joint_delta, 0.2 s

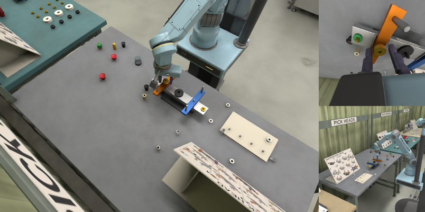R joints -36 31 -39 108 9 59 118, 529 57 92, 0 -1 -100, -51 86 -1, 35. Torso joints 480. Base. Camera 950 380 775, -40 -31 -86, -63 77 1

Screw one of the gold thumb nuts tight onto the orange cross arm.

R551490577484451497297500 B500500500
